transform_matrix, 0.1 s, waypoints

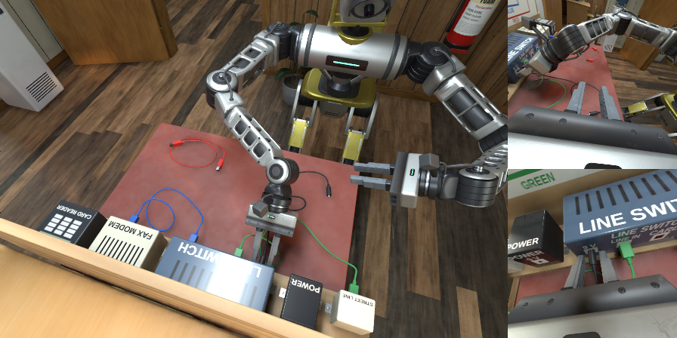R 681 -79 58, 77 1 -64, 1 -100 0, 27. L 469 82 180, -11 -93 -34, -99 12 0, 27. Base. Camera 867 -15 702, -53 -21 -82, -32 95 -4
right matrix: 0.643 0.010 0.766 0.681 0.005 -1.000 0.010 -0.079 0.766 -0.003 -0.643 0.058; gripper: 0.027
left matrix: -0.040 -0.993 -0.113 0.469 -0.342 0.120 -0.932 0.082 0.939 0.002 -0.344 0.180; gripper: 0.027
base: 0.000 0.000 0.000

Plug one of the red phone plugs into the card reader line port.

right matrix: 0.646 0.000 0.763 0.655 -0.001 -1.000 0.002 -0.097 0.763 -0.002 -0.646 0.090
left matrix: -0.040 -0.993 -0.113 0.469 -0.342 0.120 -0.932 0.082 0.939 0.002 -0.345 0.180
